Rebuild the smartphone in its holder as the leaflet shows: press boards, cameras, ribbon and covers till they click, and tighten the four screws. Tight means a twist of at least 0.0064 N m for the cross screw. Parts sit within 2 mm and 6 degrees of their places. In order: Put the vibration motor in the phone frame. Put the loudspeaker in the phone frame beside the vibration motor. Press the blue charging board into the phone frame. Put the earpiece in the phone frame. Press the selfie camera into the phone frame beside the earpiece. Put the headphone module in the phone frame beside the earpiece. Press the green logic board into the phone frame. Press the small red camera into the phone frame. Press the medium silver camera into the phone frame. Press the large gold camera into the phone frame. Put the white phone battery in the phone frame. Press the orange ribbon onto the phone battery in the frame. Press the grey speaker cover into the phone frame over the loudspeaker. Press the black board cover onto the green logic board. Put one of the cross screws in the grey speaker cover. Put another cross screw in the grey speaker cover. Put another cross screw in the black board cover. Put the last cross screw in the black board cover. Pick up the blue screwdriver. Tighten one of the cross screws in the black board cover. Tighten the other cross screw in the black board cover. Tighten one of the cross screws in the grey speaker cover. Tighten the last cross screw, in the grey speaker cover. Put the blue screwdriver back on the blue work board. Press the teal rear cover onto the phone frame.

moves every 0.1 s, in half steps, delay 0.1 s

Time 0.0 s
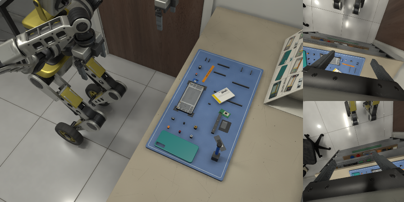C556 R439698424500600500547500588110e373660403 L508698485500600500547500588110e469661543

hold
R500496500 L500496500
R500484500e500484500 L500484500e500484500
R500470500e500468500 L500470500e500468500
R500458500e500460500 L500458500e500460500
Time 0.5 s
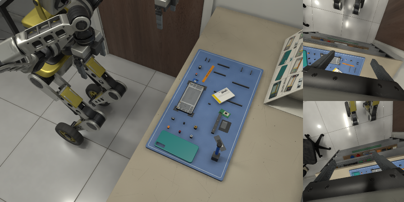C556 R439695424500600500547500588110e373659403 L508695485500600500547500588110e469660543

R500450500e502458502 L500450500e499458496
R500450500e502458502 L500450500e499458496
R500458500e500460500 L500458500e500460498
R500462500e500460500 L500462500e500460500
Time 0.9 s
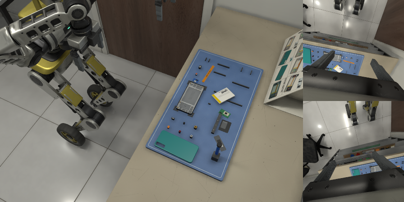C556 R439684424500600500547500588110e373650403 L508685485500600500547500588110e468650542

R500464500e500460500 L500464500e500460502
R500462500e500460500 L500462500e500460500
R500460500e500460500 L500460500e500460500
R500460500e500460500 L500460500e500460500
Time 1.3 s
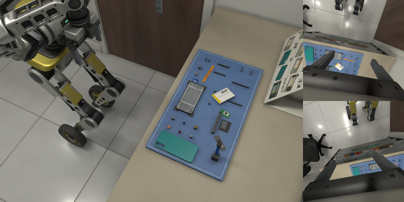C556 R439676424500600500547500588110e373641403 L508676485500600500547500588110e468642542

R500462500e500460500 L500462500e502460502
R500470500e498462498 L500470500e503460505
R500484500e499476496 L500484500e503474505
hold
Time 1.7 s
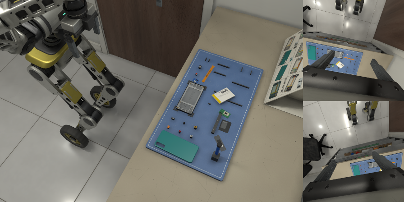C556 R439668424500600500547500588110e373632403 L508669485500600500547500588110e469633543

hold
hold
hold
hold
B502500496
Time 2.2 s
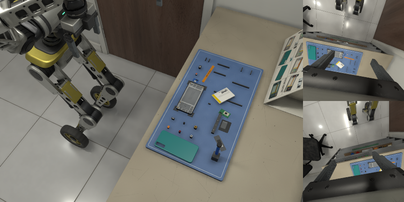C556 R439668424500600500547500588110e373631403 L508669485500600500547500588110e469632543

R500500500 B508500487
B515500475
L503502496 B522499463
L501502496 B529499452
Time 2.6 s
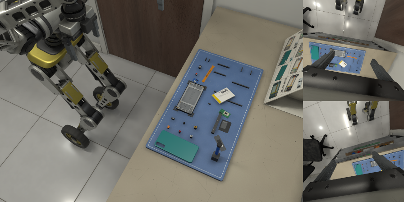C556 R439668419500600500552500586110e372631402 L510668476500600500552500586110e473632538

R498500498 B534498443
B538498435
R498500498 B541497430
B543497427
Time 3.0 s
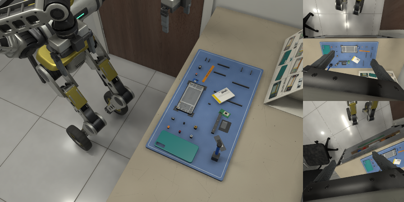C556 R434668402500600500567500575110e366631397 L515669444500600500567500575110e489632514

L498500498 B544497426
B543497427
B541497430
B538498435
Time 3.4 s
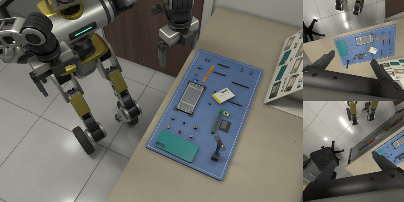C556 R425668381500600500582500558110e357631392 L513669404500600500582500558110e504632478

B534498442
L502498502 B528499452
B522499463
B515499474
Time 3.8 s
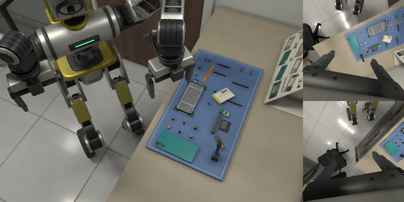C556 R415668367500600500590500543110e350631390 L506669375500600500590500543110e510632448

R502500502 L502500502 B508500486
L502500502
R504498503
hold
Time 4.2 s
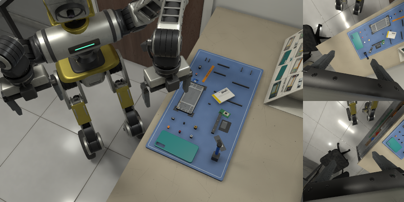C556 R413668365500600500592500540110e347631390 L504669370500600500592500540110e510632439

hold
L500500500
hold
hold
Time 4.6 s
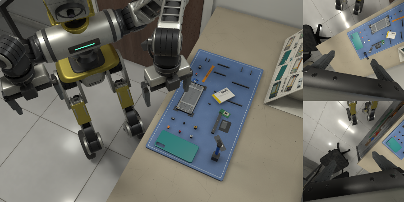C556 R413668365500600500592500540110e348631390 L504669370500600500592500540110e510632439

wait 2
L504504501
L509508504500498502500
L515514507501494504500
L520520512501492506500e531516510
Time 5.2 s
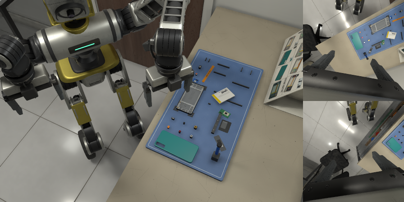C556 R413668365500600500592500540110e348631390 L506670370499600500591501541110e511632440

L524526515501492506500e540522514
L530530516500490508500e544524516
L533534518500488508500e549526521
L536540525500486510500e554532528
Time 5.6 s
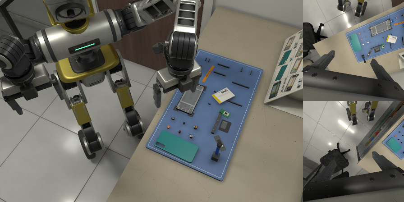C556 R413668365500600500592500540110e348631390 L511676374493600500588506548110e519636443

L537544529500486510500e555538535
L539546532498484510500e556544539
L538548534496480509500e557550545
L539554540498476512500e555556551
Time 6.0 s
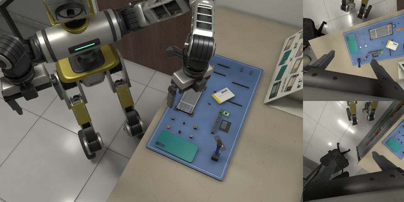C556 R413668365500600500592500540110e348631390 L520686380486599498581513558110e532644451

L538556546500472512500e552562557
L537560552500466510500e547566562
L536566556502458509500e542570569
L537570564506452509500e533572571
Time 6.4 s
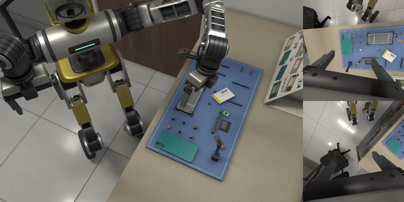C556 R413668365500600500592500540110e348631390 L528699391479598493563519575110e543658463

L534572569510446510500e524572578
L530572577513440508500e515572582
L527570582515434505500e505562582
L524566586516432503500e495556589
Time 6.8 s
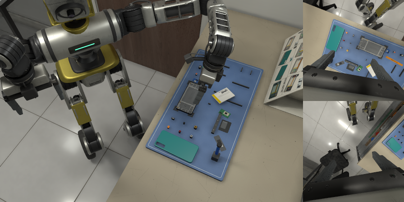C556 R413668365500600500592500540110e348631390 L536715407476597490523515596110e549674481

L520560587516432501500
L516554588516432499500
L514546586517434497500
Re500500500 L511538583515438497500e467522577
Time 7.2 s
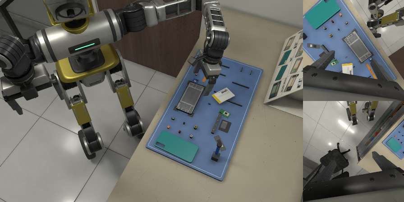C556 R413668365500600500592500540110e348631390 L540728427482598490471504596110e546685501

L507532581513442494500e464512573
L506526576514446492500e463504566
L503518570512450492500
L502514564510456492500
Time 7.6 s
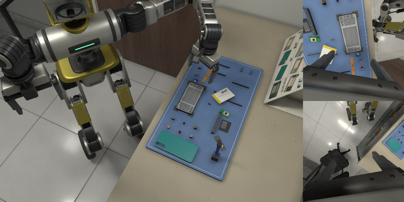C556 R413668365500600500592500540110e348631390 L541735444490599494433498574110e538689517

L502510555510462492500
L500506545508468491500e474490530
L500504535505474493500e477486524
L499502528505482495500
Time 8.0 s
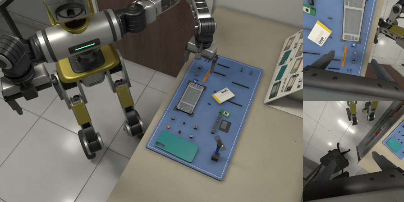C556 R413668365500600500592500540110e348631390 L542737456498600498415499552110e531688527

L499502518503488496500
L499502508
hold
hold
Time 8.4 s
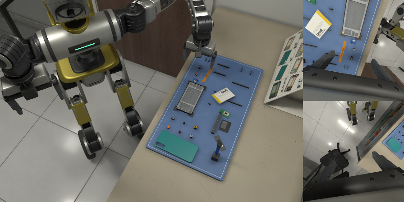C556 R413668365500600500592500540110e348631390 L541737459500600500411500545110e527687530

L500522500502500500460
L502544500502500500460
L502554500500500500460
L500554500500500500460
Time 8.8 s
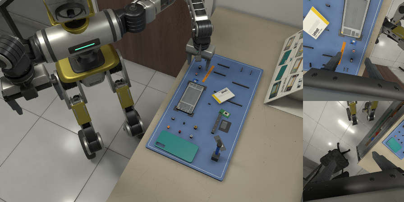C556 R413668365500600500592500540110e348631390 L542744459500600501411499545070e528686530

L500542500500500500460
L500526500500500500486
L500512500
L498504500
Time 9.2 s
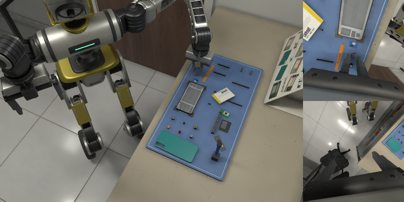C556 R413668365500600500592500540110e348631390 L542752459500600501411499545019e529685529

L500502500
hold
L500500500
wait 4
L498506500
L498512502
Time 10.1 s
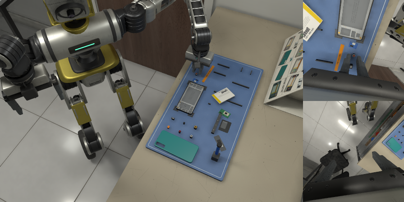C556 R413668365500600500592500540110e348631390 L542752459500600501411499545019e529685529

L498514502
L500514500e499506504
L500510500
L500506500
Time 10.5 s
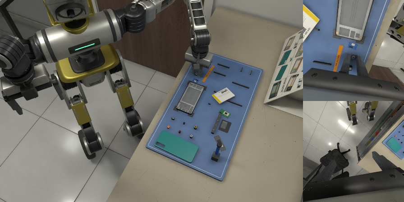C556 R413668365500600500592500540110e348631390 L541755459500600501411499545019e529686529

hold
hold
L500500500500500500497
hold
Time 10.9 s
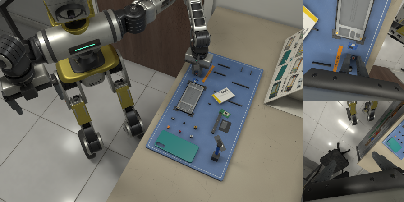C556 R413668365500600500592500540110e348631390 L541756459500600501411499545019e529686529

hold
L500500500500500500497
hold
L500500500500500500497
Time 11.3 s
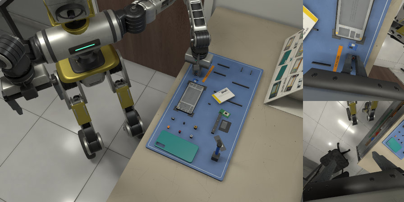C556 R413668365500600500592500540110e348631390 L541756459500600501411499545013e529686529

hold
L500500500500500500497
hold
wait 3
L500492500
